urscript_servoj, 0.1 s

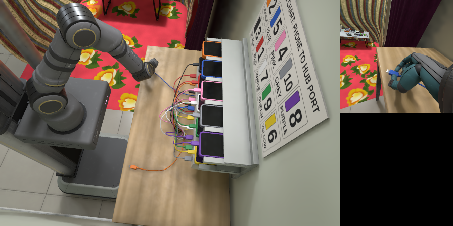R joints -32 33 3 124 -71 -34 73, 319 332 23, -37 34 -87, 66 75 2, 3, tips 14 27 90, 15 49 92, 6 37 55. Torso joints 528. Base. Camera 459 -325 832, -1 46 -89, 99 10 4
servoj([-0.5514, 0.5697, 0.0467, 2.1715, -1.2423, -0.5895, 1.2674])
rq_move(246)
set_thumb([0.014, 0.027, 0.090])
set_index([0.015, 0.049, 0.092])
set_middle([0.006, 0.037, 0.055])
set_torso([0.528])
set_base([0.000, 0.000, 0.0000])

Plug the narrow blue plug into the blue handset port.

servoj([-0.5469, 0.5336, 0.0500, 2.1732, -1.2927, -0.5796, 1.3266])
rq_move(255)
set_thumb([0.015, 0.034, 0.087])
set_index([0.016, 0.041, 0.088])
set_middle([0.006, 0.036, 0.053])
set_base([0.000, 0.000, 0.0001])
